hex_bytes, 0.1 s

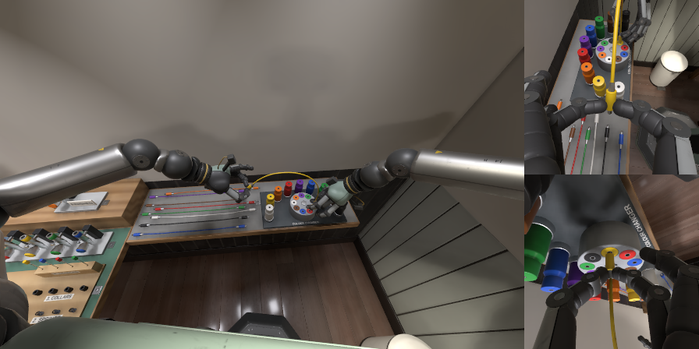R 211 567 399, -49 85 19, -41 -3 -91, 2, tips 0 -12 146, 23 41 147, 0 7 145, -23 41 147. L -45 464 379, 77 62 16, 16 5 -99, 5, tips 0 11 130, 23 -78 145, 0 -13 131, -23 -77 145. Base. Camera 1515, 0 72 69, 100 0 0

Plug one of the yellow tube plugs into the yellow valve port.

812806822800800800FFF80081B7F2800800800800800800800800800800800800800800800FFF800800800800800800800800800800800800800800800
